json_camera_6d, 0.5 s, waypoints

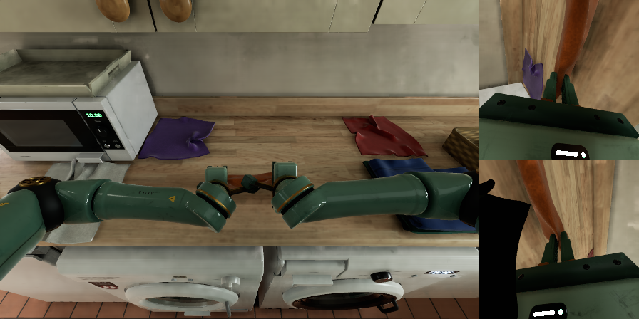R 101 52 550, 0 -10 99, -1 -99 -10, 8. L -54 62 565, -1 -11 99, 0 99 11, 11. Base. Head 0 46. Camera 1455, 0 -70 -72
{"right": {"position": [0.101, 0.052, 0.550], "rotation": [-1.000, 0.005, 0.003, -0.006, -0.995, -0.103], "gripper": 0.008}, "left": {"position": [-0.054, 0.062, 0.565], "rotation": [1.000, -0.006, 0.010, 0.005, 0.994, 0.112], "gripper": 0.011}, "base": [0.000, 0.000, 0.000], "head": [0.001, 0.799]}

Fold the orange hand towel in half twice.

{"right": {"position": [0.102, 0.091, 0.550], "rotation": [-1.000, 0.005, 0.002, -0.005, -0.992, -0.125], "gripper": 0.007}, "left": {"position": [-0.054, 0.078, 0.553], "rotation": [1.000, -0.004, 0.007, 0.003, 0.992, 0.128], "gripper": 0.005}, "base": [0.000, 0.000, 0.000], "head": [0.001, 0.800]}
